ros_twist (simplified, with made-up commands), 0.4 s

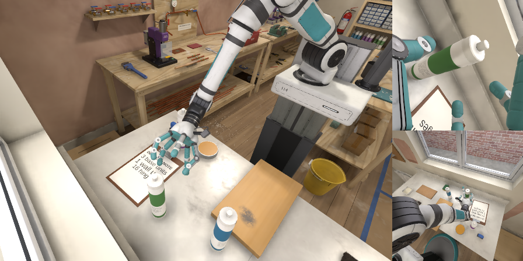R 715 -135 206, 85 32 -42, 35 -94 1, 94, tips 0 -55 147, 110 -36 132, 32 44 147, -33 44 147, -111 -36 131. Camera 957 178 708, -56 -49 -67, -71 71 7

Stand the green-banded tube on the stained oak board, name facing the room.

twist: {linear: {x: 0.029, y: -0.051, z: 0.026}, angular: {x: -0.09, y: 0.15, z: 0.65}}
gripper: {position: 0.094}
thumb: {thumb_x: 0.000, thumb_y: 0.000, thumb_z: 0.000}
index: {index_x: 0.000, index_y: 0.000, index_z: 0.000}
middle: {middle_x: 0.000, middle_y: 0.000, middle_z: 0.000}
ring: {ring_x: 0.000, ring_y: 0.000, ring_z: 0.000}
little: {little_x: 0.000, little_y: 0.000, little_z: 0.000}
